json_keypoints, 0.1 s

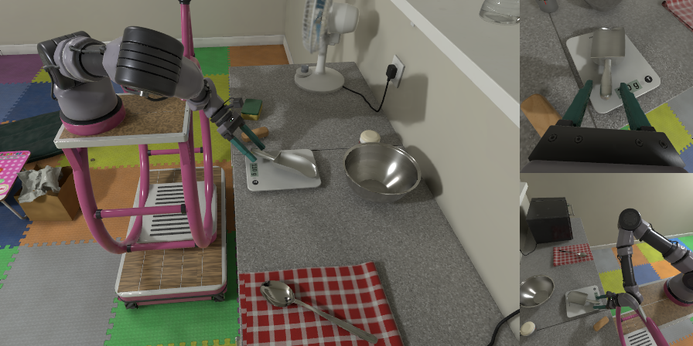R 327 395 46, 37 65 -66, 87 -50 0, 52. Camera 1140 337 762, -71 6 -70, 8 100 0
{"arm": {"points": [281.9, 316.8, 124.6, 295.8, 413.0, 45.6, 357.8, 377.3, 45.5]}}

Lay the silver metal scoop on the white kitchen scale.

{"arm": {"points": [280.3, 314.3, 155.7, 281.6, 416.2, 75.1, 367.9, 366.6, 75.2]}}
